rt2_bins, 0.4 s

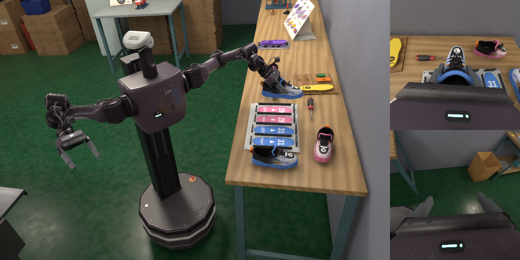R 286 -446 279, 76 14 -64, 41 -86 30, 110. L 370 597 201, 62 45 -64, 59 -81 0, 53. Base. Camera 1335 -514 1061, -70 39 -60, 56 82 -12

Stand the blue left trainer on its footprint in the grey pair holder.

0 128 128 128 128 128 128 0 128 128 128 128 128 128 159 175 53 140
